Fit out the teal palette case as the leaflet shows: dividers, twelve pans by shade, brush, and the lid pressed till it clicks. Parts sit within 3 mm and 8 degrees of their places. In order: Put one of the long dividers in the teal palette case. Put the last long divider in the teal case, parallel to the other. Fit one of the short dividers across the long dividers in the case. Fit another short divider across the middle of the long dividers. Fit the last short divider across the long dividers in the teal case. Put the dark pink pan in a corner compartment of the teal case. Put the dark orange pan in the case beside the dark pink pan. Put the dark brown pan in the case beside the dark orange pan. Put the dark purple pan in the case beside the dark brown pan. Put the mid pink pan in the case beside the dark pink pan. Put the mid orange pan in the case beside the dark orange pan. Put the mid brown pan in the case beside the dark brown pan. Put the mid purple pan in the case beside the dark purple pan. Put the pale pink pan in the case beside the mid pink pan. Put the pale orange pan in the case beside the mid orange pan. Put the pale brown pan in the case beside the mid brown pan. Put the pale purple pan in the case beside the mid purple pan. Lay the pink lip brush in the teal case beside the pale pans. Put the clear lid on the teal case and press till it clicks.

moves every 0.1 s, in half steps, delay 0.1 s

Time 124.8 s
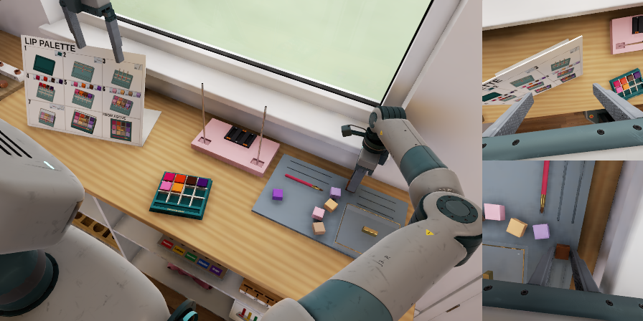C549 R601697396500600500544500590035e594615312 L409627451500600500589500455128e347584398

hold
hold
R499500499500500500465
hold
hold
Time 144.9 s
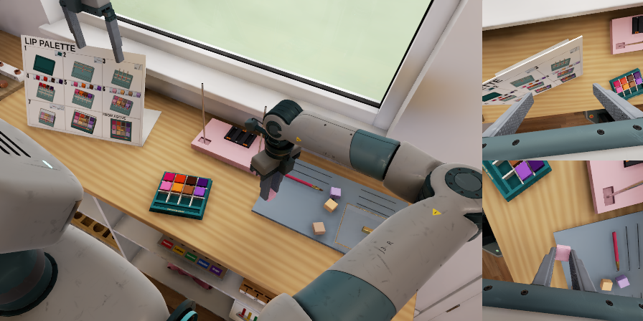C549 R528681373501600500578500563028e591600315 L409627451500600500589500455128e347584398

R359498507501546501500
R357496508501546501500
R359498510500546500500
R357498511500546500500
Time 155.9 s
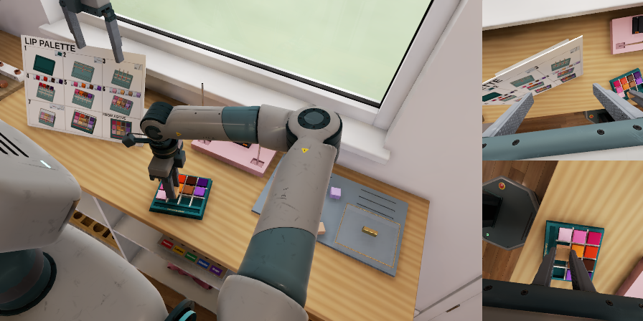C549 R463691379500600500516500599028e543607353 L409627451500600500589500455128e347584398

hold
hold
R500506497
R500514497
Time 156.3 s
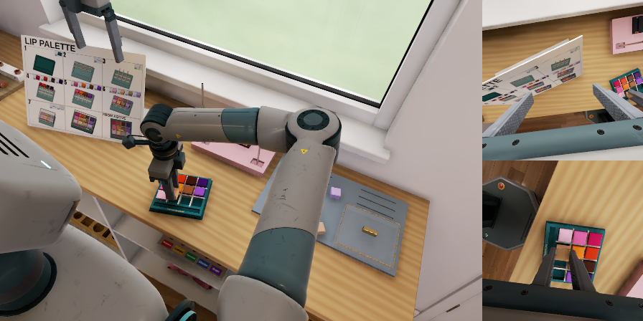C549 R463692379500600500516500599028e542607354 L409627451500600500589500455128e347584398

R500520497
R500520497
R500516497
R500512497
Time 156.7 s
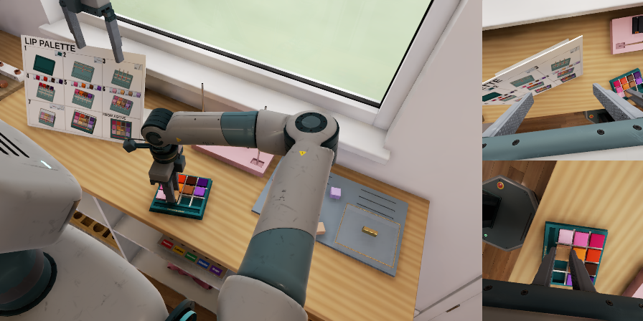C549 R463696379500600500516500599028e542609354 L409627451500600500589500455128e347584398

R501508499
hold
hold
R500498497
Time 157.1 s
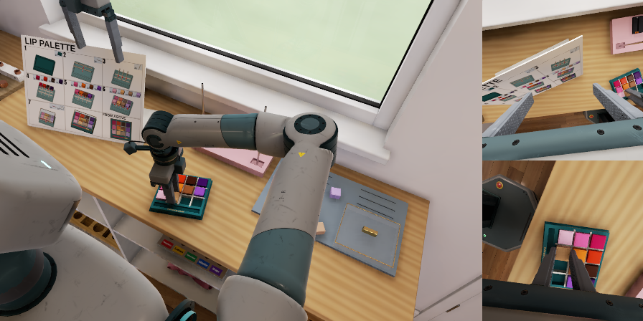C549 R463697379500600500516500599028e542610354 L409627451500600500589500455128e347584398

hold
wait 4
R501498499500500500510
R501498499500500500507
hold
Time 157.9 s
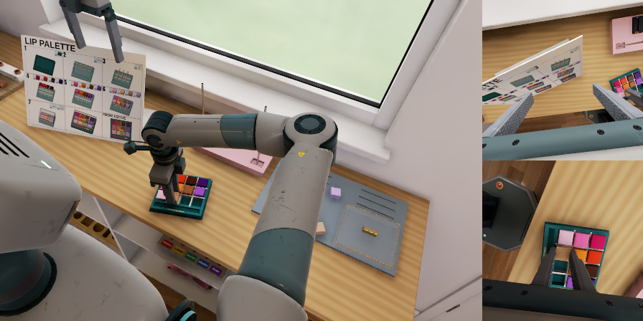C549 R463697379500600500516500599038e542610354 L409627451500600500589500455128e347584398

hold
R500496497
R500484497
R504468496
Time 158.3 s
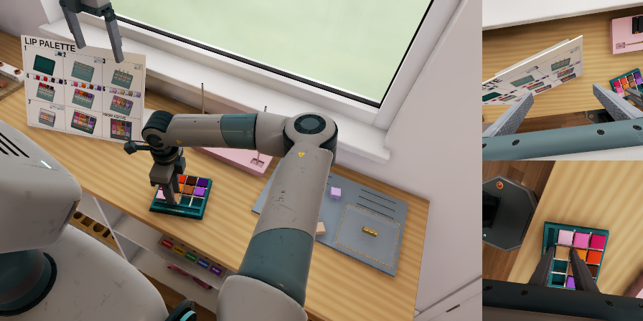C549 R463697379500600500516500599035e542610354 L409627451500600500589500455128e347584398

R522446494500498500500
R548432487500496500500e545454479
R583436482500494500500e573454464
R611452476500492500500e599464448
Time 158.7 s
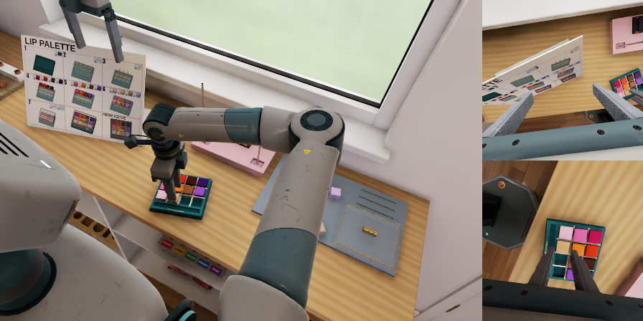C549 R467689378500600500515500599035e548603351 L409627451500600500589500455128e347584398

R628472472500492500500e609480438
R634484469500492500500e610492430
R636492469499492499500e607496425
R636496469499492499500e604502419
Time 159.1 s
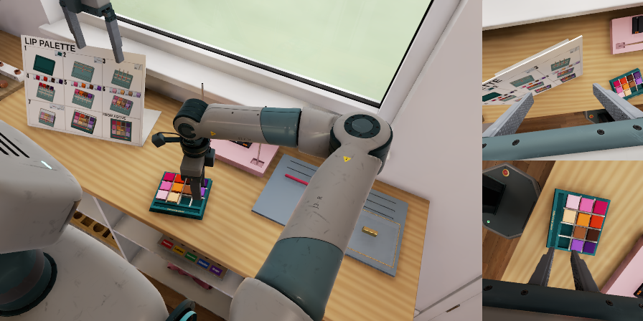C549 R485684375500600501511499599035e563601343 L409627451500600500589500455128e347584398

R638498471499492499500e602504412
R638498471500492500500e596502407
R638500471500490500500e588502404
R638500471500490500500
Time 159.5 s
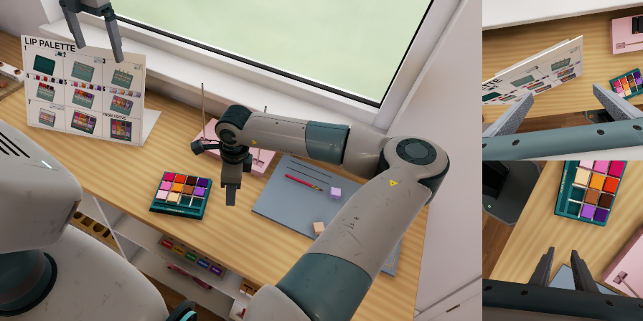C549 R511683370500600501505499600035e584600324 L409627451500600500589500455128e347584398

R638500471499490499500
R636498469499492499500
R636498469499492499500
R636500466500492500500e557502397
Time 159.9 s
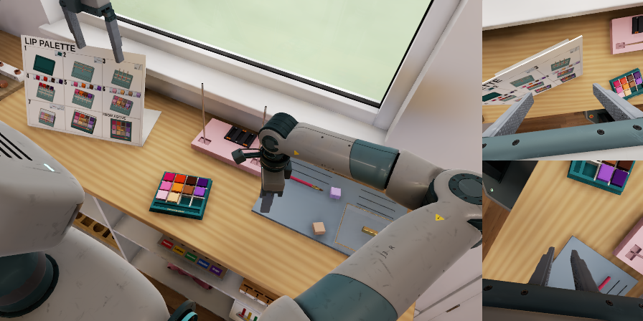C549 R531684366500600500500500600035e594601311 L409627451500600500589500455128e347585398

R633502467500492500500
R629506465501492499500
R618516468500492497500
R603528473
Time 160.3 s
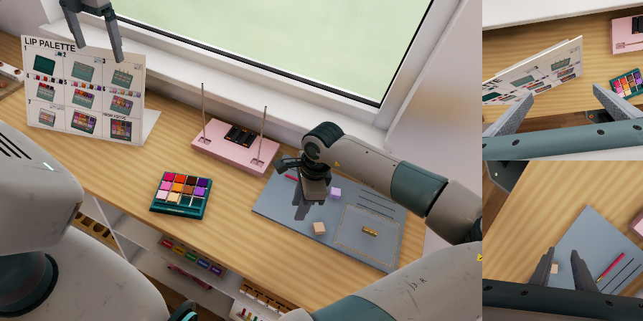C549 R553684361499600500495500600035e604602293 L409627451500600500589500455128e347584398

R573536481499496499500
R542538488
R520526494
R506512497
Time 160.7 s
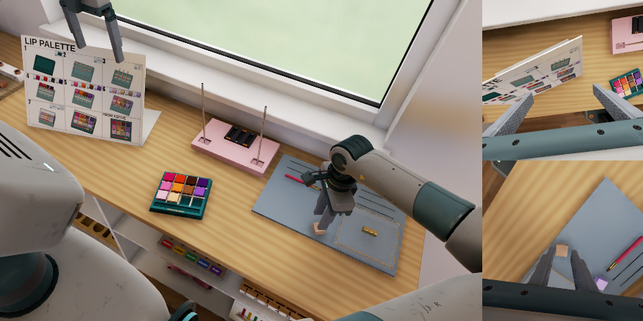C549 R567690358500600500492500600035e607606284 L409627451500600500589500455128e347584398

hold
hold
R500500497
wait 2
R500506497500498500500
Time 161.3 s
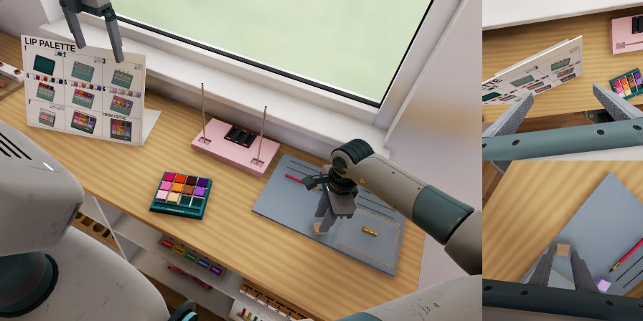C549 R568691358500600500492500600035e607607284 L409627451500600500589500455128e347584398

R500516497
R500526497500496500500
R501532499
R501530499
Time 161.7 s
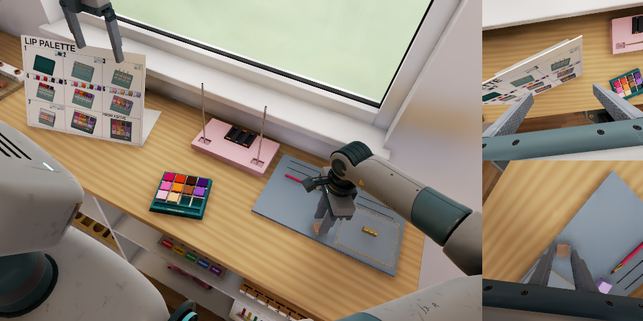C549 R568694358500600499491501600035e607609284 L409627451500600500589500455128e347584398

R499522499
R499512499
hold
hold
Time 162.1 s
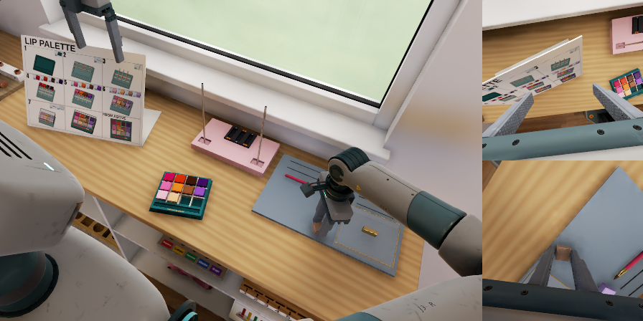C549 R568698358500600499490501600035e607611285 L409627451500600500589500455128e347584398

R500498497501498501465
hold
hold
hold
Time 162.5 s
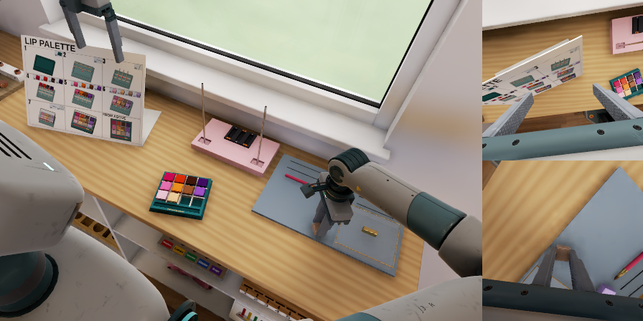C549 R568698358500600500490500599028e607611284 L409627451500600500589500455128e347584398

hold
hold
R501484499e497486506
R499466499
R487440502501502499500
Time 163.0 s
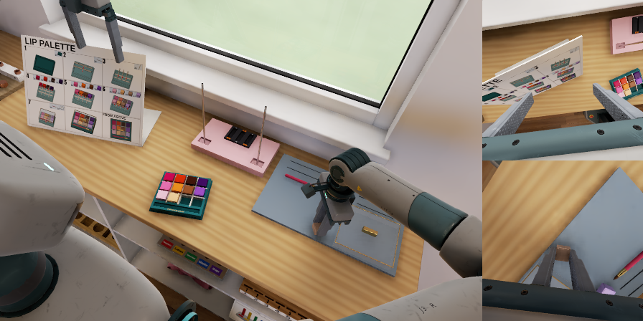C549 R568696358500600500489500599028e607609284 L409627451500600500589500455128e347585398

R469420504
R435420510499506499500
R407430517499508499500
R382454520497508500500
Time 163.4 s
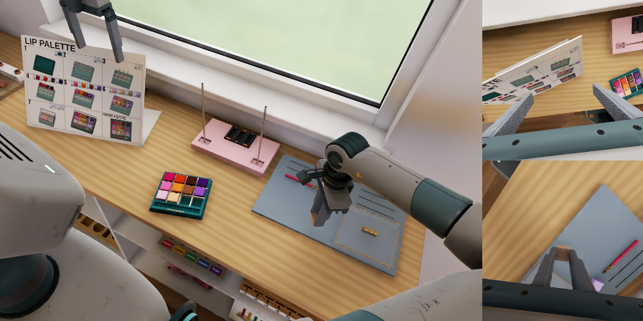C549 R560684359501600500492500600028e605603289 L409627451500600500589500455128e347585398

R370472523499510501500e459480596
R365486524500510503500e452484600
R365494524501510501500e446488603
R366498522501510501500e438490604
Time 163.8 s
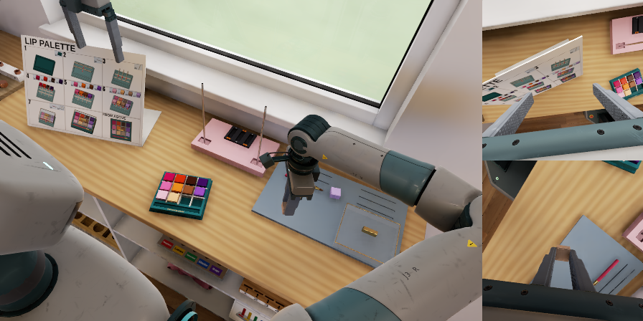C549 R541681363501600500497500600028e600600301 L409627451500600500589500455128e347584398

R366498522501510501500
R366498522500510500500
R365496524501510501500
R365496524501510501500
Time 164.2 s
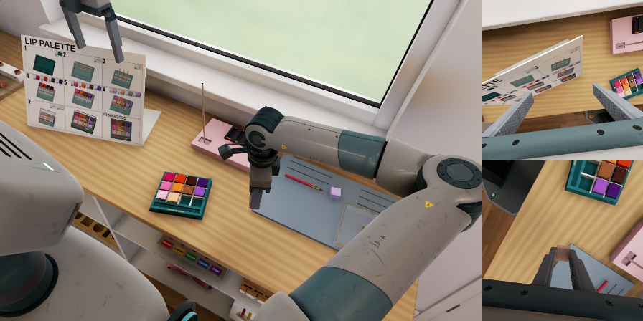C549 R516681368501600500504500600028e585598322 L409627451500600500589500455128e347584398

R366498525501510501500
R365498526501510501500e399500592
R366500528501510501500e392502588
R371506529501510501500e392502579
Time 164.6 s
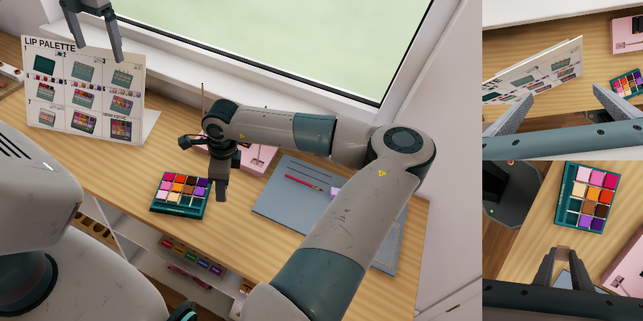C549 R496681372501600500509500600028e573598334 L409627451500600500589500455128e347584398

R379516529501508501500
R397536524501508501500
R420550518
R451556508
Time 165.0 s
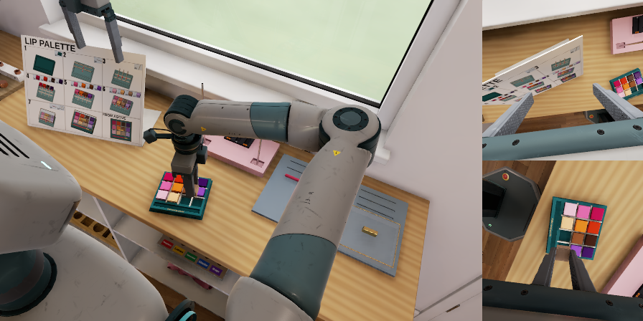C549 R475686377501600500515500599028e553601348 L409627451500600500589500455128e347584398

R475548504
R492530500
hold
hold
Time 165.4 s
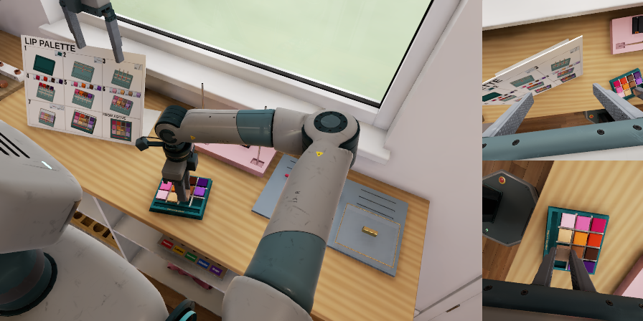C549 R472692378500600500515500599028e550605350 L409627451500600500589500455128e347584398

hold
hold
R501508499
R501516499
R503520497
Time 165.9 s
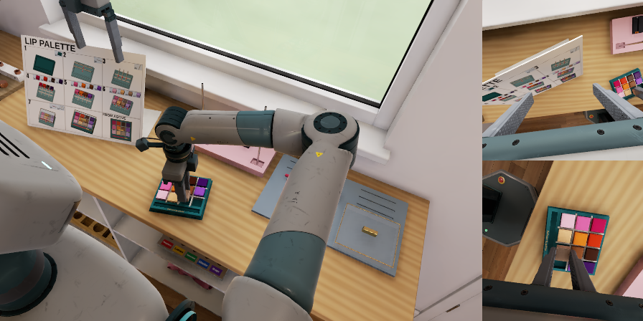C549 R472693378500600500515500599028e550606350 L409627451500600500589500455128e347584398

R501518496
R501516496
R500514497
hold
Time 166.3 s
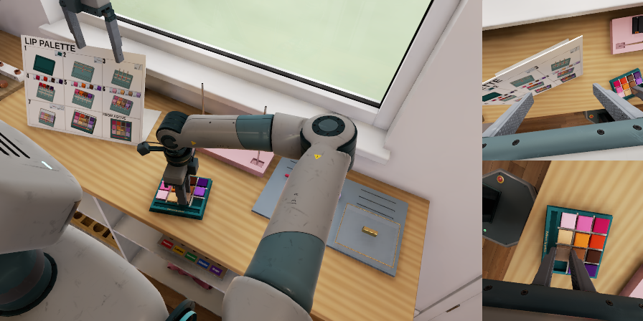C549 R472697378500600500515500599028e549608351 L409627451500600500589500455128e347584398

hold
hold
hold
hold
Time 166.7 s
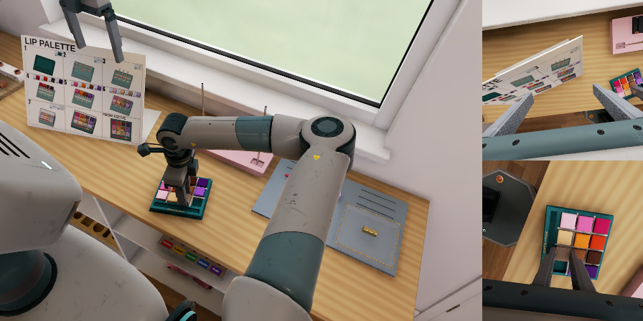C549 R472697378500600500515500599028e549609351 L409627451500600500589500455128e347584398

hold
hold
R501500499500500500510
R501500499500500500507
hold
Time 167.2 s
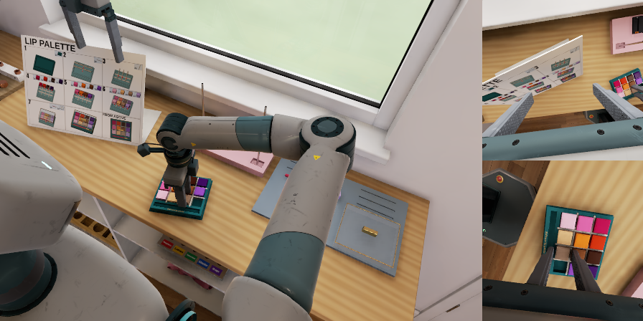C549 R472697378500600500515500599037e549609351 L409627451500600500589500455128e347584398

R500498497
R500496497
R500484497
R504468498
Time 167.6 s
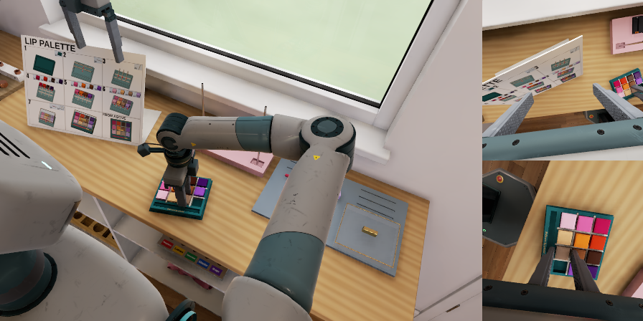C549 R472697378500600500515500599035e549609351 L409627451500600500589500455128e347584398

R523446499
R545432502500502500500
R579438503
R605452508
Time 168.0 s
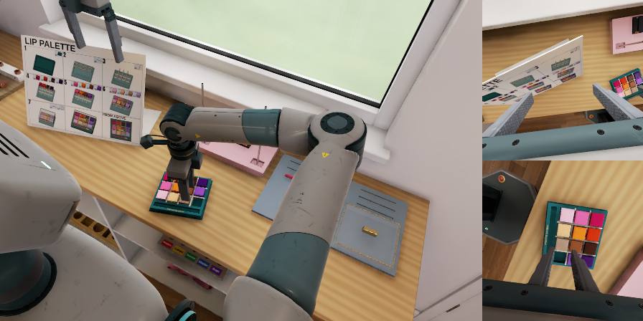C549 R478687379500600500516500599035e555603347 L409627451500600500589500455128e347584398

R626472509
R633482510500502500500e590490437
R636490510e587496434
R635494512e577496436
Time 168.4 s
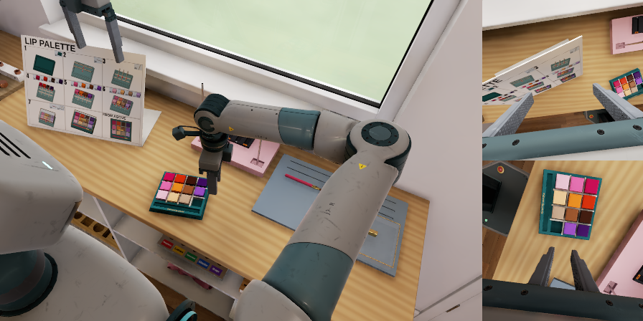C549 R496684381500600500516500599035e567601340 L409627451500600500589500455128e347584398

R635498512
R635498512500502500500
R636498513
R638500512
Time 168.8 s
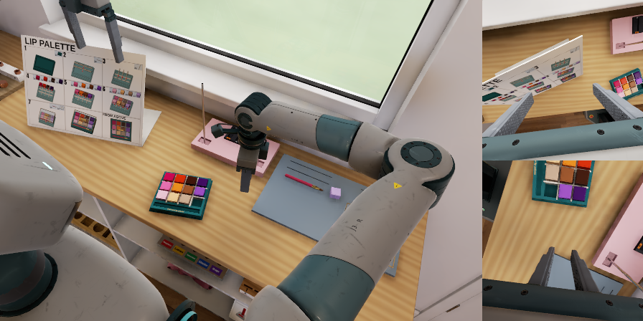C549 R521683384499600500517500599035e583601326 L409627451500600500589500455128e347584398

R638500512500502497500
R638500512
R636500510501502499500
R636500510e535506451
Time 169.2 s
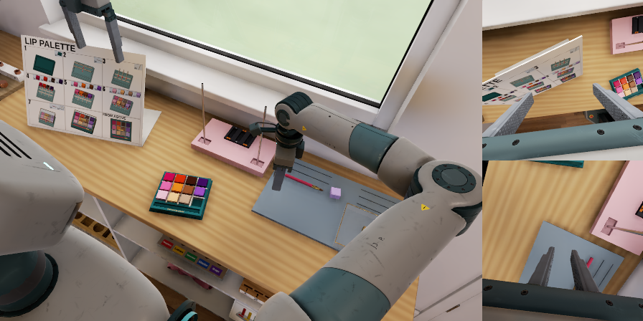C549 R544684386500600500518500598035e591603316 L409627451500600500589500455128e347584398

R636498508500502500500e529502458
R636498508
R633500505
R629506506501502499500
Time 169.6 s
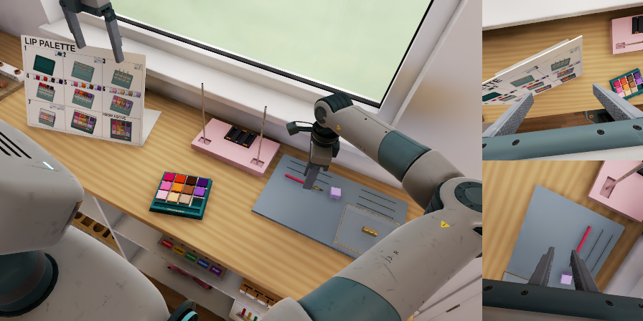C549 R566684388499600499519501598035e596603309 L409627451500600500589500455128e347584398

R616516505
R603528504501502499500
R572536502
R541536500
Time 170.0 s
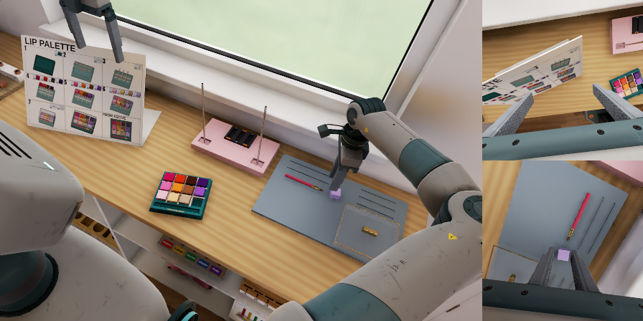C549 R583687389499600500520500598035e598606306 L409627451500600500589500455128e347584398

R517524500
hold
hold
R500500497
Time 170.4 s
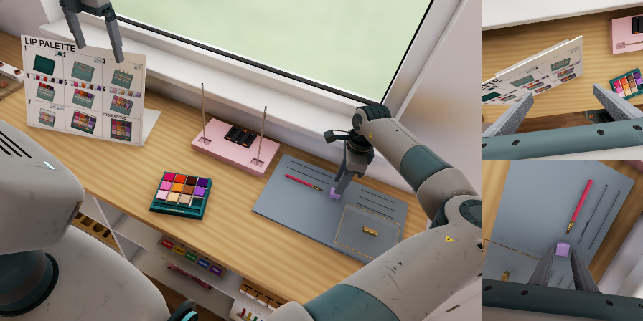C549 R586691389500600500520500598035e598609306 L409627451500600500589500455128e347584398

hold
hold
R500506497500502500500
R500516497
R501526499
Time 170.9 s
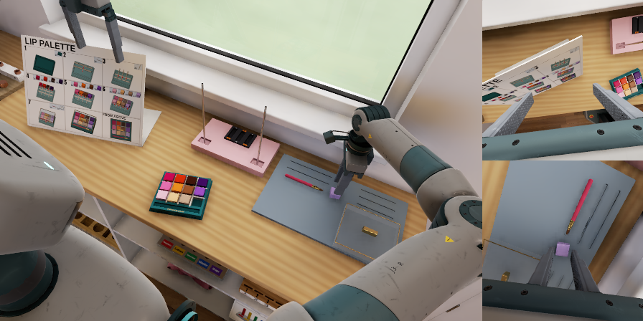C549 R586692389500600500520500598035e598609306 L409627451500600500589500455128e347584398

R501532499501502499500
R501528499
R500522497
hold
